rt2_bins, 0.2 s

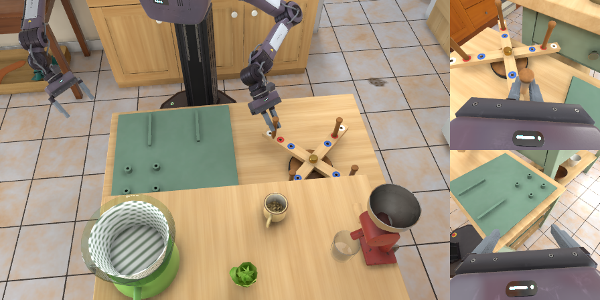R 528 -273 190, 31 64 -71, 92 -38 6, 110. L 453 476 158, 54 54 -65, 71 -71 -1, 17. Camera 1347 530 1268, -55 -16 -82, -23 97 -3

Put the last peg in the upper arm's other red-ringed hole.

0 128 128 128 128 128 128 0 123 142 127 128 128 128 254
